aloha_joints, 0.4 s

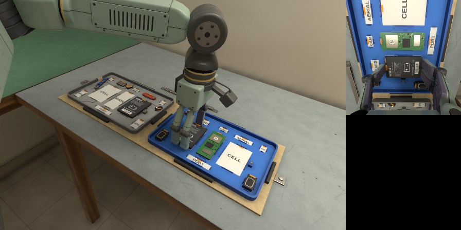R joints -37 106 86 117 75 86 30, 623 -166 19, 1 0 -100, -94 33 -1, 83. Torso joints 587. Camera 219 -205 381, 77 16 -62, 26 -96 7
[-0.651, 1.845, 1.509, 2.038, 1.303, 1.498, 0.522, 0.69, 0.587]

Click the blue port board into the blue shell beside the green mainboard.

[-0.647, 1.854, 1.502, 2.032, 1.292, 1.509, 0.523, 0.81, 0.587]
